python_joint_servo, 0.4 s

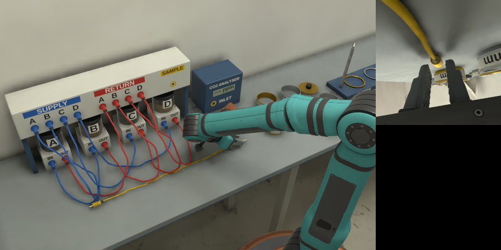R joints -33 -7 132 -46 86 132, 461 69 25, 10 -79 -61, 99 13 0, 21. Camera -466 633 1056, 69 -27 -67, -36 -93 1
arm.servo_j([-0.575, -0.126, 2.298, -0.799, 1.507, 2.300])
arm.gripper.move(0.021)

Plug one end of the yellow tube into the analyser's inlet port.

arm.servo_j([-0.570, -0.117, 2.314, -0.808, 1.492, 2.317])
